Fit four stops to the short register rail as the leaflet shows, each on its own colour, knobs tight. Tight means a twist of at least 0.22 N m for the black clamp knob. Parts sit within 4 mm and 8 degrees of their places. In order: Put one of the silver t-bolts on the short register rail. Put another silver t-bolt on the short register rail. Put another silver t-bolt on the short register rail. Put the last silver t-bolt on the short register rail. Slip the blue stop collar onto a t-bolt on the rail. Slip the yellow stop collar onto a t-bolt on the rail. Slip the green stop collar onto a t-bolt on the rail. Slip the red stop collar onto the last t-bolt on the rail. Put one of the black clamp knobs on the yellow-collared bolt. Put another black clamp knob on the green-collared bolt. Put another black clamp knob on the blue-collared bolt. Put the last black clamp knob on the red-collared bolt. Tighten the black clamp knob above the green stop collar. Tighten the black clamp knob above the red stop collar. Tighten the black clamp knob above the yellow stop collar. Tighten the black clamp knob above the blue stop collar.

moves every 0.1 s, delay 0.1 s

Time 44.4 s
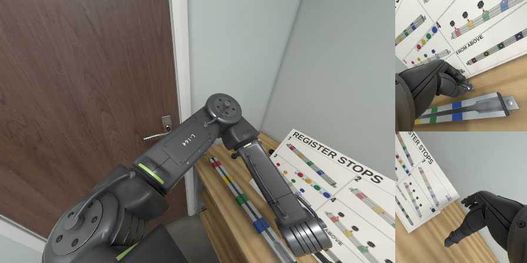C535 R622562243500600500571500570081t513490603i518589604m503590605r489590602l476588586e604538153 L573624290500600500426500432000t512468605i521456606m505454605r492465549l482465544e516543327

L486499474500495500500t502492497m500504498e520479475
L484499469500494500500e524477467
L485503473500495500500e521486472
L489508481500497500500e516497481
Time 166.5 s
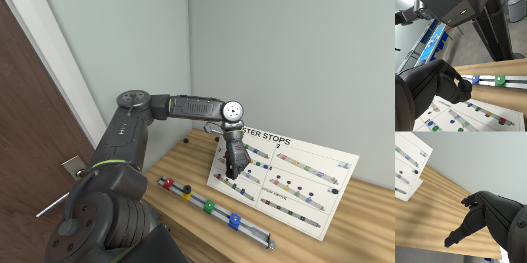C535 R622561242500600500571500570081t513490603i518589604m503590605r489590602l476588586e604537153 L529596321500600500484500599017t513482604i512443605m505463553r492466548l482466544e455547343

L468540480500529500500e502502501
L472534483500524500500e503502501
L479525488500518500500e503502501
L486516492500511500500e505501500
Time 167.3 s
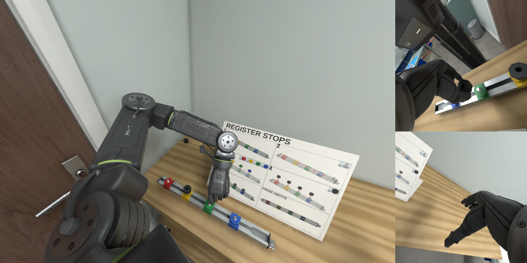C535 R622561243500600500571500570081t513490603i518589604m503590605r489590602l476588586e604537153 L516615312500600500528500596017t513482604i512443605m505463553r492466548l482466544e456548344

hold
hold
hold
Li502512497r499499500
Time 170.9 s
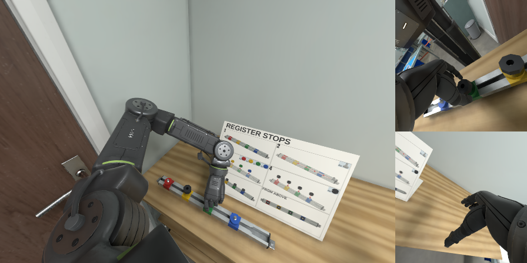C535 R622561243500600500571500570081t513490603i518589604m503590605r489590602l476588586e604537153 L513624313500600500530500595028t512489605i513433605m505464560r491466552l482467547e456552344

L502474501500495500500t500501500i499499500r500500502e493490498
L509461504500489500500r500500502e494485497
L518454508500484500500e497482497
L527450512500479500500e502483498
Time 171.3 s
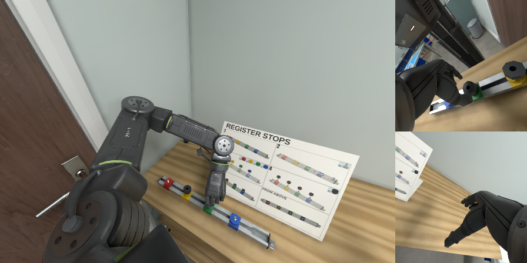C535 R622561242500600500571500570081t513490603i518589604m503590605r489590602l476588586e604537153 L514617313500600500525500597030t512490605i512432605m505464562r491466555l482467549e454550344

L534449516500476500500e507482498
L537449519500473500500e509481498
L536450521500472500500e508480497
L533451524500471500500
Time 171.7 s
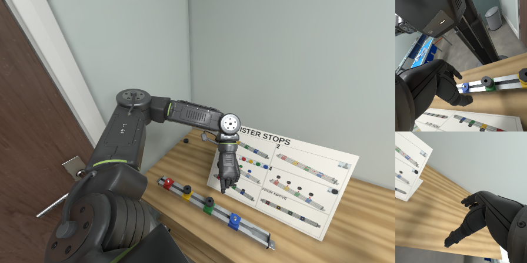C535 R622561243500600500571500570081t513490603i518589604m503590605r489590602l476588586e604537153 L526599319500600500494500600030t512490605i512432605m505464562r491466556l482467550e456542343

L530453527500470500500
L527455531500469500500
L523457535500469499500
L520459538500468499500e502484495
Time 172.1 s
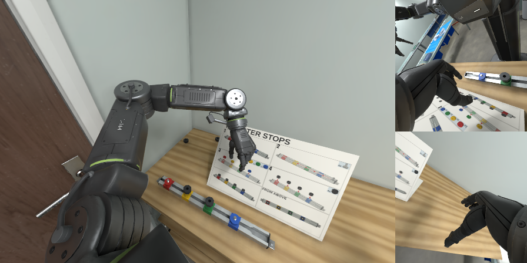C535 R622561242500600500571500570081t513490603i518589604m503590605r489590602l476588586e604537153 L537583329499600500460500592030t512490605i512432605m505464562r491466556l482467550e457537342

L516462541500468499500
L512465544501467500500
L508469547501467500500
L505472550501466500500
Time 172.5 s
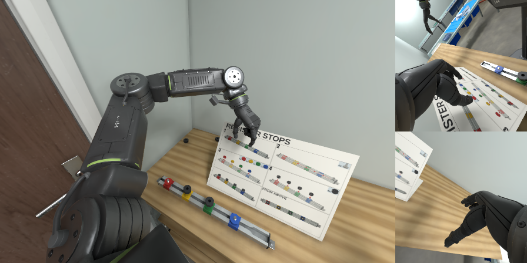C535 R622561242500600500571500570081t513490603i518589604m503590605r489590602l476588586e604537153 L542571341500600499432500574030t512490605i512432605m505464562r491466556l482467550e458533340

L502476552501466500500e501489496
L499481553501466500500e502489496
L496485555501466500500e503491497
L494490556501466500500e503494498
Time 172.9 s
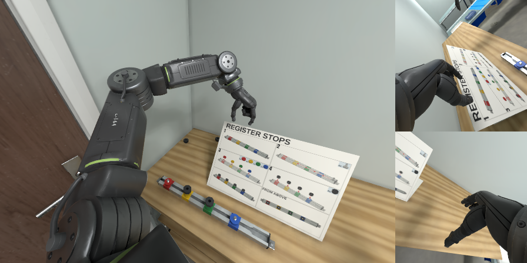C535 R622561242500600500571500570081t513490603i518589604m503590605r489590602l476588586e604537153 L543562361500600499407500537030t512490605i512432605m505464562r491466556l482467550e458529339

L492494556501466500500e504498500
L490499556501466500500e505503502
L488505556501467500500
L487511556501467500500
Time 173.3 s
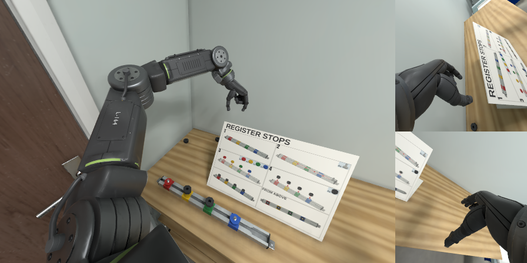C535 R622561242500600500571500570081t513490603i518589604m503590605r489590602l476588586e604537153 L541560380500600499400500499030t512490605i512432605m505464562r491466556l482467550e460529339

L486517555501467501500
L485523553501467501500e509511505
L486529550502467501500e509516507
L487536547502468501500
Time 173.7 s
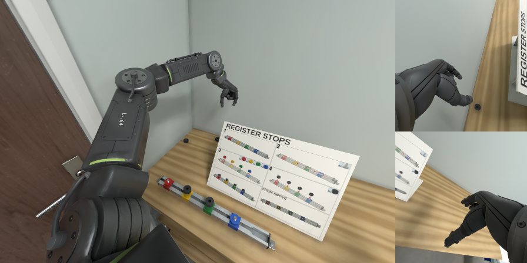C535 R622561242500600500571500570081t513490603i518589604m503590605r489590602l476588586e604537153 L537566398500600498408500461030t512490605i512432605m505464562r491466556l482467550e462533341

L489543543501469501500
L491550538501470500500e514522507
L493556531501472500500e514525508
L496561525501473501500e515529507
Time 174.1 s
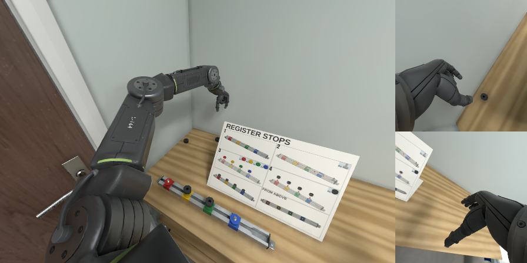C535 R622561242500600500571500570081t513490603i518589604m503590605r489590602l476588586e604537152 L534578411500600498425499434030t512490605i512432605m505464562r491466556l482467550e466537342

L500566518501475501500
L504570511501477501500
L506572505502480501500
L506572502501485501500
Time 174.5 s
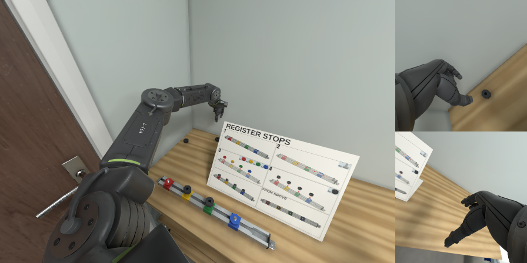C535 R622561242500600500571500570081t513490603i518589604m503590605r489590602l476588586e604537152 L534599419500600499448499414030t512490605i512432605m505464562r491466556l482467550e471546344

L505564500501489500500
L502550499
L500533499
L499519499
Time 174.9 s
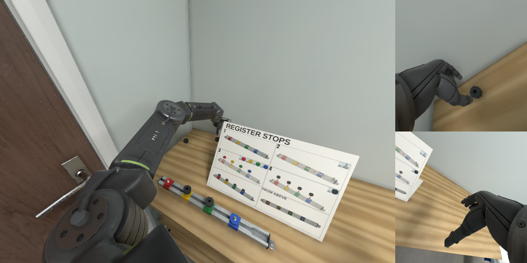C535 R622561242500600500571500570081t513490603i518589604m503590605r489590602l476588586e603537152 L536621420500600499462499408030t512490605i512432605m505464562r491466556l482467550e477556345

L499509499
hold
L499501498
hold
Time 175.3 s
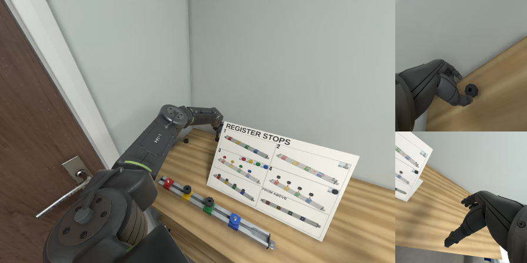C535 R622561242500600500571500570081t513490603i518589604m503590605r489590602l476588586e604537152 L536626420500600500462500407030t512490605i512432605m505464562r491466556l482467550e479559345

hold
L499499499500499500500
hold
hold
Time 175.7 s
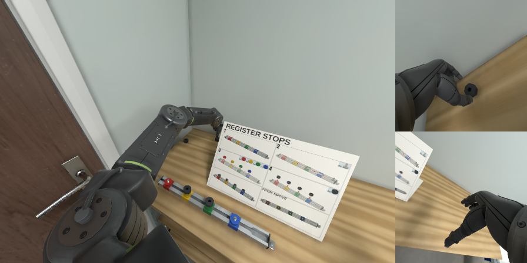C535 R622561242500600500571500570081t513490603i518589604m503590605r489590602l476588586e604537152 L536626420500600500463500407030t512490605i512432605m505464562r491466556l482467550e479559345

hold
L499507499
L498515499
L498520499500501500500
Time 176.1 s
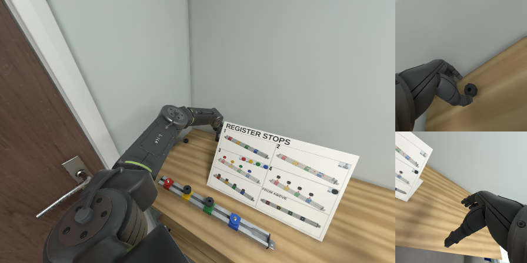C535 R622561242500600500571500570081t513490603i518589604m503590605r489590602l476588586e604537152 L536628420500600499463499407030t512490605i512432605m505464562r491466556l482467550e479560345

L498519499t500497500i500503500
L499514499t500495500i500505500
L499508499t500495500
L499503499t500495500i500506500
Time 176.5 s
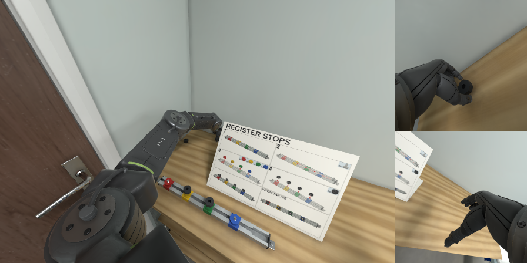C535 R622561242500600500571500570081t513490603i518589604m503590605r489590602l476588586e604537152 L535633420500600499462499407025t512487605i512435605m505464562r491466556l482467550e480563344

Lt500496500i500506500
Lt500496500i500506500
Lt500496500i500506500
Lt500498500i500502500
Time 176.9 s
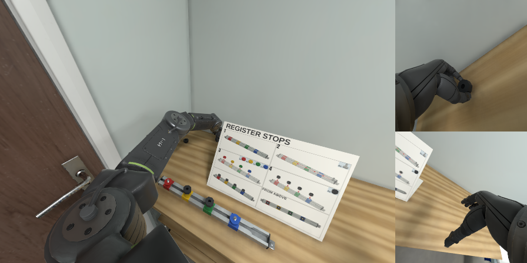C535 R622561242500600500571500570081t513490603i518589604m503590605r489590602l476588586e604537152 L535634420500600500462500407018t512483605i512441606m505464562r491466556l482467550e481564344

Lt500496499i501505499
Lt501491498i502510497m500500498r500500498l501500499
Lt501488497i502513496m500500497l501500498
L499494499500501500500t501488497r500500497
L499484499500503500500t501487497m500500497l500500498
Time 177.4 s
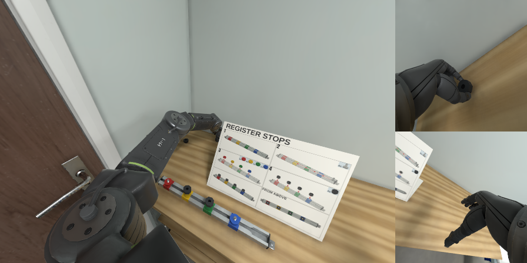C535 R622561242500600500571500570081t513490603i518589604m503590605r489590602l476588586e604537152 L535634420500600499462500407016t513482604i513443605m506464560r491466554l482467548e480564344

L499468499500507500500i501511497m500500497r500500498l500500498
L498449499500512500500r500500498
L496436498500517500500m500500497r500500498l501499498
L493429498500520500500e480474501
